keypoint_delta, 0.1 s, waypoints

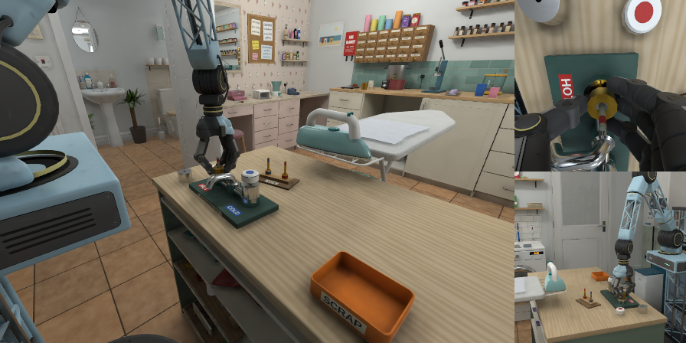R -137 309 745, 0 100 0, 83 0 56, 34, tips 0 -27 175, 30 17 175, 0 30 179, -30 17 175. Camera 386, 0 40 92, 100 1 0

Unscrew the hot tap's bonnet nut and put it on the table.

R503499499526501498472501508t500514495i500500500m500485496r500499500
